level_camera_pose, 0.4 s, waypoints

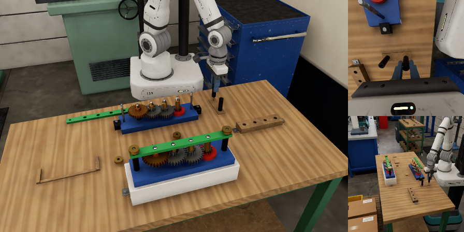R 167 647 988, 0 100 0, -28 0 96, 18. Base. Camera 724, -1 63 78, 100 1 0
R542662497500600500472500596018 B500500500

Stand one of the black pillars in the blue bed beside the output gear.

R528648491500600500472500596000
